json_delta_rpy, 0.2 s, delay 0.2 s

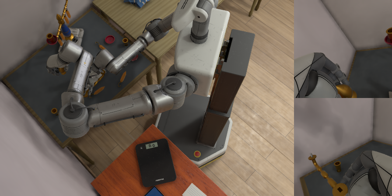R 597 196 138, -11 66 -74, 99 16 0, 15, tips 15 29 134, 16 71 135, 7 49 68, -11 47 60. L 669 183 355, 0 0 -100, -97 -25 0, 23, tips 15 -31 134, 25 -70 135, 7 -70 135, -11 -65 131. Base. Camera -29 705 1702, 17 -34 -92, -95 -31 -7

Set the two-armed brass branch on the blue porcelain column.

{"right": {"position": {"x": 15.6, "y": -22.4, "z": 35.6}, "grip": 0.00, "thumb": {"thumb_x": -0.5, "thumb_y": 0.0, "thumb_z": -1.0}}, "left": {"grip": 0.08}}
